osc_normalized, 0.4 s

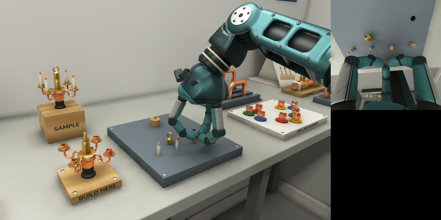R 415 -52 37, 0 -1 -100, -76 -65 0, 9, tips 0 -13 136, 12 7 136, -10 6 136. Camera 164 362 286, 60 -72 -36, -76 -65 4

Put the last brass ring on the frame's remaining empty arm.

[0.168, 0.461, 0.135, -0.001, -0.002, 0.402, 1.00, 0.000, 0.000, 0.000, 0.000, 0.000, 0.000, 0.000, 0.000, 0.000]
